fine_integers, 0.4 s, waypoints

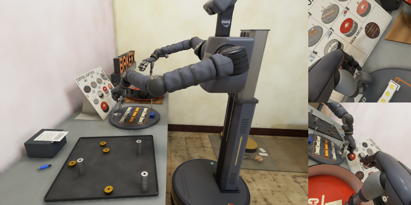R 450 -421 209, 25 36 -90, 52 73 44, 96, tips 15 -12 123, 21 106 124, 4 106 125, -13 107 122, -28 104 102. L 621 -125 75, 4 -3 -100, -82 58 -5, 17, tips 15 -25 124, 15 -70 125, 7 -44 68, -10 -42 59, -22 -40 54. Base. Camera 404 964 504, -1 -93 -37, -100 1 0
45037,-42068,20859,8884,27954,6513,9600,1501,-1208,12305,2110,10570,12422,397,10637,12531,-1253,10674,12161,-2815,10439,10221,62089,-12472,7524,-14340,27640,-668,1735,1477,-2465,12417,1512,-7018,12532,683,-4381,6838,-1033,-4188,5947,-2161,-3988,5413,0,0,0

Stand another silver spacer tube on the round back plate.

45035,-42049,20868,8883,27954,6513,9600,1492,-1200,12307,2112,10562,12425,393,10631,12533,-1256,10666,12164,-2816,10434,10224,61830,-11732,10565,-14343,27640,-667,1912,1478,-2304,12419,1510,-6964,12535,583,-4386,7323,-1030,-4072,6496,-2169,-3982,5691,6,0,-4
